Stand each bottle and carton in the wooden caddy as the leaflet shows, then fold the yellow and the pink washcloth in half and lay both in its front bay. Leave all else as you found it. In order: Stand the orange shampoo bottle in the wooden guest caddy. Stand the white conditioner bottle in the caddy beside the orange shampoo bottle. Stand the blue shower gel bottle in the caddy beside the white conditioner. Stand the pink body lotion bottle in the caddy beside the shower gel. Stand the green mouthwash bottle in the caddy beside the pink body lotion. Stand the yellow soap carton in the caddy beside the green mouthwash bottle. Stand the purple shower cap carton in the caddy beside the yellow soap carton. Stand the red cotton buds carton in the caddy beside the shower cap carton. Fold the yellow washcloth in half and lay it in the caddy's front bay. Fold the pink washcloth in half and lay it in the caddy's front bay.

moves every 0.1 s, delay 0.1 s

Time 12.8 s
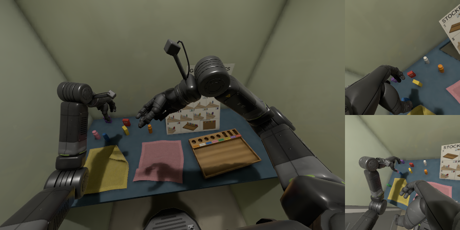C542 R474558309427542446468549581050t515514624i524579625m506580625r490540566l478539559e581571317 L419600361500600500510500401058t515489624i524417625m507417625r490460566l478461559e413605281 E491543

R487484476481499511500 L496513496500501500500
R489483478481499510500 L497513496500501500500
R492484479480499510500 L497513496500501500500
R494483481480498510500 L497513497
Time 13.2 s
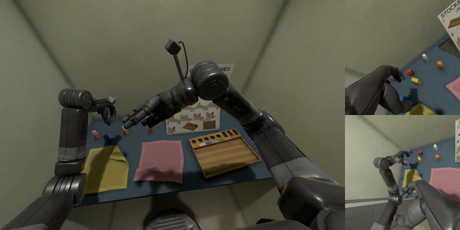C542 R470551302424521438461562569050t515514624i524579625m506580625r490540566l478539559e578575317 L417605360500600500509500400058t515489624i524417625m507417625r490460566l478461559e412608279 E491543

R495483481480498509500 L497513496500501500500
R497483482480498508500 L497514496
R498483484480498508500 L497514496500501500500
R500483485480497508500 L497514496500501500500
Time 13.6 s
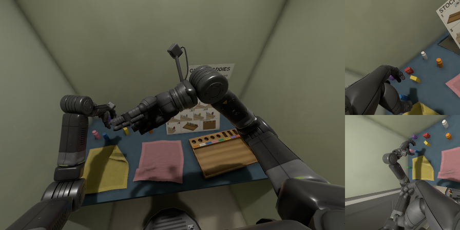C542 R468544295424495435452572550050t515514624i524579625m506580625r490540566l478539559e575581316 L416611359500600500508500400058t515489624i524417625m507417625r490460566l478461559e411610275 E491543

R501482487480497508500 L497514496
R503483488480497507500 L497513496501501500500
R505484490480496507500 L497513497
R506484490480496507500 L497513497500501500500
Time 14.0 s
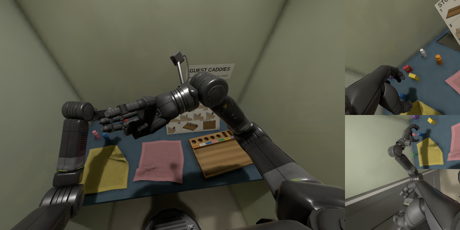C542 R468537291428470437443578528050t515514624i524579625m506580625r490540566l478539559e573587315 L415616358500600500507500400058t515489624i524417625m507417625r490460566l478461559e411613271 E491543

R507484492479495506500 L497514496500501501500
R509485493479495506500 L497514496
R510486495480495506500 L497513496500501500500
R511486496480495506500 L497513496500501500500
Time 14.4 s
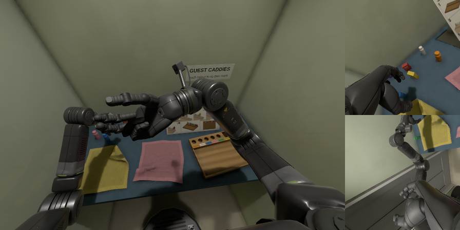C542 R471531288435448444436577503050t515514624i524579625m506580625r490540566l478539559e571593312 L413622357500600500506500400058t515489624i524417625m507417625r490460566l478461559e411615268 E491543

R512487497480494506500 L497513496500501500500
R513488499480494506500 L497514496500501500500
R514489500480494506500 L497514497500501500500
R515490501480493506500 L497513497
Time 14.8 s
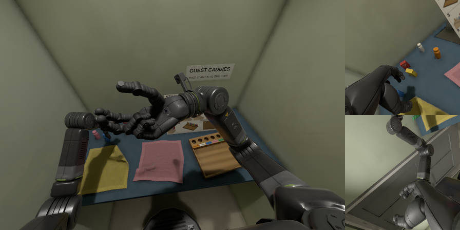C542 R476525288444430456431569479050t515514624i524579625m506580625r490540566l478539559e570600307 L412627356500600500504500400058t515489624i524417625m507417625r490460566l478461559e410617265 E491543

R516491501480493506500 L498512496500501500500
R517492503480493506500 L498511497
R518493504480492506500 L498511497500501500500
R519495505481492506500 L498510497
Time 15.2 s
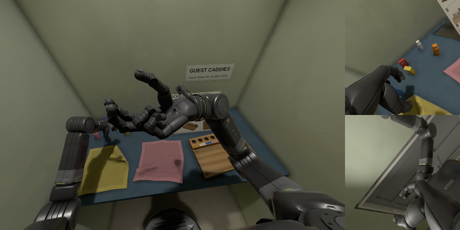C542 R483521291454415474430553453050t515514624i524579625m506580625r490540566l478539559e569609300 L411633355500600500503500400058t515489624i524417625m507417625r490460566l478461559e410619261 E491543

R519497505481492506500 L498507497
R520498506481492506500 L499506497500501500500
R521500506481491506500 L499506498
R523501507481491507500 L499506498
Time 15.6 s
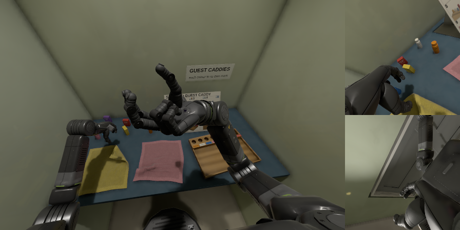C542 R490521294463408492433533434050t515514624i524579625m506580625r490540566l478539559e568617291 L410636354500600500502500400058t515489624i524417625m507417625r490460566l478461559e410620259 E491543

R524503508481491507500 L499506498
R525505509481491508500
R525507509482492508500
R526509508482492508500
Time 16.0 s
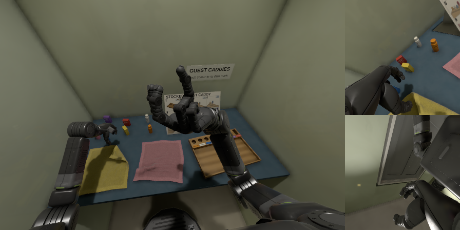C542 R500522299471405511439509421050t515514624i524579625m506580625r490540566l478539559e567624279 L409638354500600500502500400058t515489624i524417625m507417625r490460566l478461559e410620259 E491543

R527511508482491508500
R529513508482491509500
R531515507482491509500
R532518506482492510500e508510457
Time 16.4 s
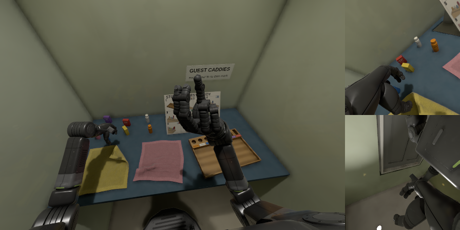C542 R509527302478407529447487416050t515514624i524579625m506580625r490540566l478539559e567629268 L409638354500600500502500400058t515489624i524417625m507417625r490460566l478461559e410620259 E491543

R532520505482492510500e509507454
R534522505482492510500
R536524503483492511500
R537527501483493511500e512498446
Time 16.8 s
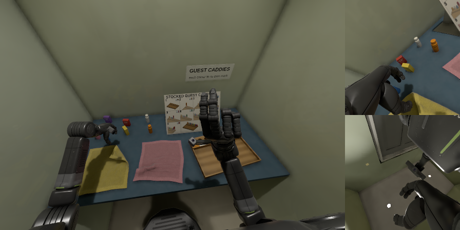C542 R522535305485414548460461417050t515514624i524579625m506580625r490540566l478539559e570632251 L409638354500600500502500400058t515489624i524417625m507417625r490460566l478461559e410620259 E491543

R538529499482494511500e515494443
R540530496482495511500e515489440
R543531494481496511500e508486436
R543531492481497510500
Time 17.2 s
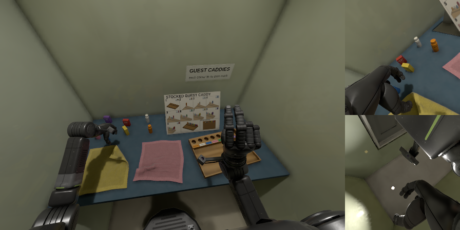C542 R537547305492425566474438426050t515514624i524579625m506580625r490540566l478539559e574630230 L409638354500600500502500400058t515489624i524417625m507417625r490460566l478461559e410620259 E491543

R542530491481498509500
R535524492484499507500
R526517494488499505500
R514509498493500503500
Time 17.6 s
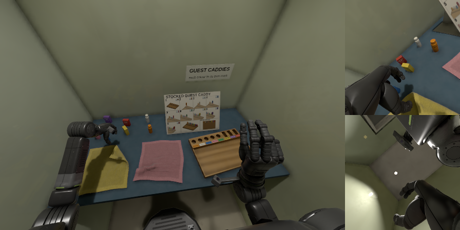C542 R552558303497443582484419443050t515514624i524579625m506580625r490540566l478539559e578620205 L409638354500600500502500400058t515489624i524417625m507417625r490460566l478461559e409620259 E491543

hold
hold
R499500501
hold
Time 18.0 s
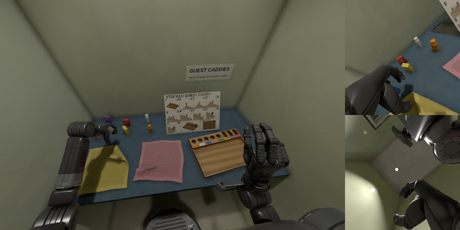C542 R554559302498445584484418446050t515514624i524579625m506580625r490540566l478539559e577619202 L409638354500600500502500400058t515489624i524417625m507417625r490460566l478461559e409620259 E491543

hold
hold
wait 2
B503497496
B510487485
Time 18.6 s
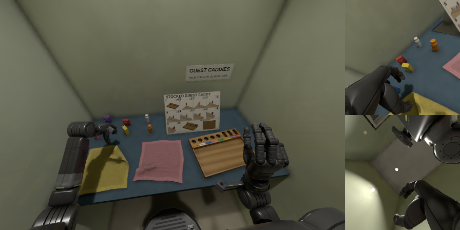C542 R554560302498445584484418446050t515514624i524579625m506580625r490540566l478539559e577619202 L409638354500600500502500400058t515489624i524417625m507417625r490460566l478461559e409620259 E491543

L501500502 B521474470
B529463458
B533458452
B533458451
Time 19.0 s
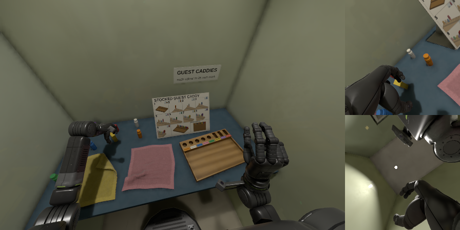C542 R555560303498446584484417446050t515514624i524579625m506580625r490540566l478539559e578619204 L410638355500600500502500400058t515489624i524417625m507417625r490460566l478461559e411620260 E491543

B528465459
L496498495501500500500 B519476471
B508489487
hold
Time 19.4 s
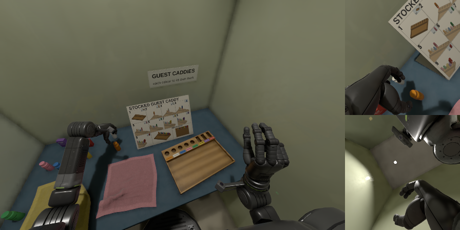C543 R553560301498446584485417446050t515514624i524579625m506580625r490540566l478539559e575619200 L409638353499600499502499400058t515489624i524417625m507417625r490460566l478461559e407620256 E491543

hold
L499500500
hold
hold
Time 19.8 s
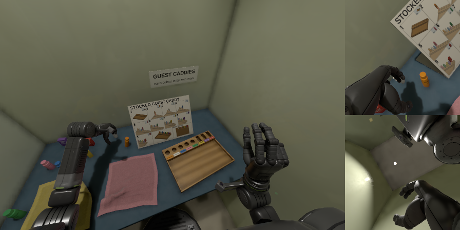C542 R554559302498445584484418445050t515514624i524579625m506580625r490540566l478539559e578619203 L410638354500600500502500400058t515489624i524417625m507417625r490460566l478461559e410620260 E491543

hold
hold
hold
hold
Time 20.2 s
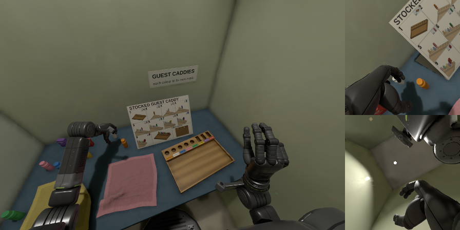C542 R554560302498445584484418446050t515514624i524579625m506580625r490540566l478539559e577619202 L409638354500600500502500400058t515489624i524417625m507417625r490460566l478461559e409620259 E491543

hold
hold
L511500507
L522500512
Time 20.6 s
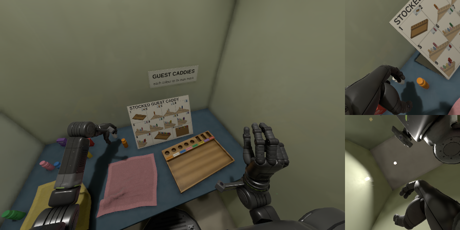C542 R554559302498445584484418446050t515514624i524579625m506580625r490540566l478539559e577619202 L410638355500600500502500400058t515489624i524417625m507417625r490460566l478461559e410620260 E491543

L529500515
L526501514
L517501509
L507500504
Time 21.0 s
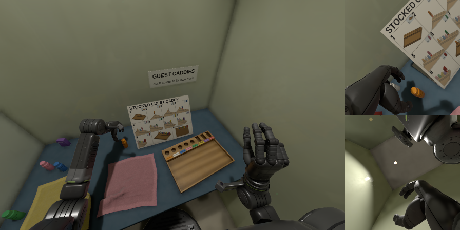C542 R554560302498445584484418446050t515514624i524579625m506580625r490540566l478539559e577619202 L420638359500600500502500400058t515489624i524417625m507417625r490460566l478461559e415620264 E491543

hold
L500500500
hold
L500505501t500495500i500505500m500505500
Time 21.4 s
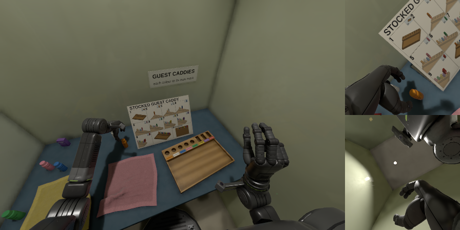C542 R554559302498445584484418446050t515514624i524579625m506580625r490540566l478539559e577619202 L420638360500600500502500400058t515489624i524417625m507417625r490460566l478461559e415620264 E491543

L500514500500501500500
L500523500t500495500i500505500m500505500
L499526500t500496500i500505500m500505500
L499525501t500496500i500505500m500505500
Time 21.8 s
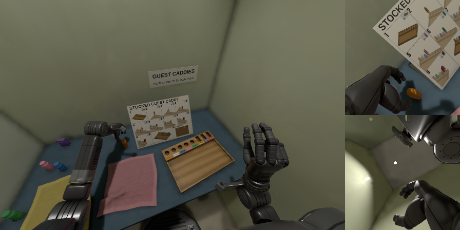C542 R554560302498445584484418446050t515514624i524579625m506580625r490540566l478539559e577619202 L420644359500600500501500400047t515484624i524422625m507422625r490460566l478461559e416621263 E491543

L500523500t500496500i500505500m500505500
L500516500t500496500i500505500m500505500
L500508500t500496500i500505500m500505500
Lt500496500i500505500m500505500
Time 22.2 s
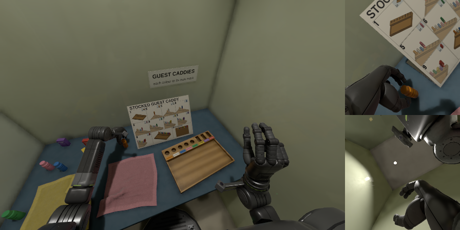C542 R554560302498445584484418446050t515514624i524579625m506580625r490540566l478539559e577619202 L420652359500600500501500400036t515480624i524429625m507429625r490460566l478461559e417623260 E491543

Lt500496500i500505500m500505500
Lt500495500i500505500m500505500
Lt500495500i500505500m500505500
Lt500495500i500505500m500505500
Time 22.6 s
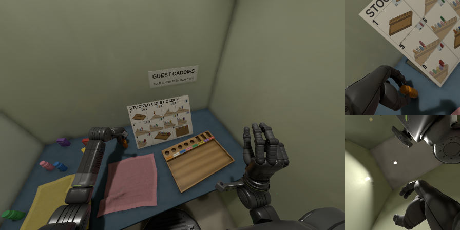C542 R554560302498445584484418446050t515514624i524579625m506580625r490540566l478539559e577619202 L420652359500600500501500400024t515474625i524435625m507435625r490460566l478461559e417623260 E491543

Lt500495500i500505500m500505500
Lt500495500i500506500m500506500
Lt500498499i500502499m500501499
Lt500493498i499503499m499502499r500500499
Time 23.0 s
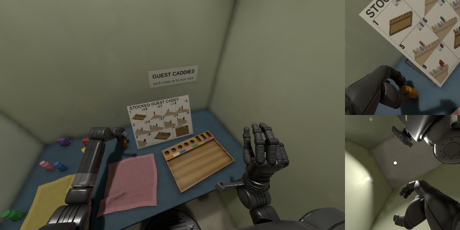C542 R554560302498445584484418446050t515514624i524579625m506580625r490540566l478539559e577619202 L420652359500600500501500400017t515472625i524440626m507440626r490460566l478461559e417623260 E491543

Lt501488497i499504498m499503498r500500497l501500498
Lt501487497i499506498m499505498
L500498501r500500497l501499497
L500486501t501488497i498508498m500506498r500500497
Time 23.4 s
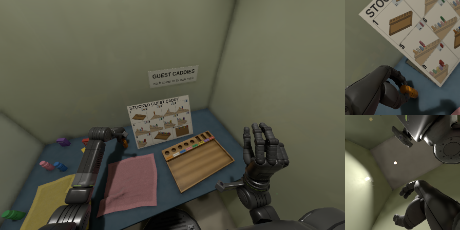C542 R554560302498445584484418446050t515514624i524579625m506580625r490540566l478539559e577619202 L420652359500600500501500400016t515470624i524439626m506440625r490460564l479460558e417623260 E491543

L502472499r500500497l501500498
L510466489500502500500r500500497l500500498
L521469477499505500500
L533481466499508500500r500499497l500500498
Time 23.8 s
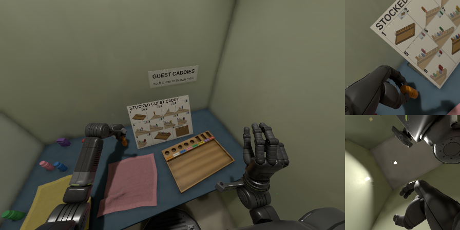C542 R554560302498445584484418446050t515514624i524579625m506580625r490540566l478539559e577619202 L423641355500600500498500400015t515470625i524439626m506440625r490460560l479460554e416623260 E491543

L539490461500509500500
L545498461500509500500r500499498l500499498
L548498467500509500500
L554499476499510499500
